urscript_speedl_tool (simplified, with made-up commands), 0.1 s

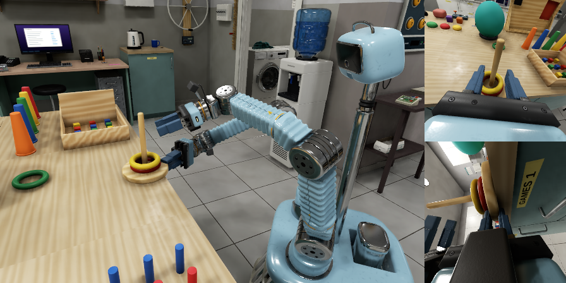R -143 450 808, -54 0 -84, 0 100 0, 18. L -150 311 785, -91 32 -26, -27 1 96, 46. Camera 459, 1 41 91, 100 -2 0

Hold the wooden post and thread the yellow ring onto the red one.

right: speedl(in_tool([0.000, 0.000, 0.000, 0.00, 0.00, 0.00]), a=5)
right: rq_move(230)
left: speedl(in_tool([0.000, 0.000, 0.000, 0.00, 0.00, 0.00]), a=5)
left: rq_move(131)
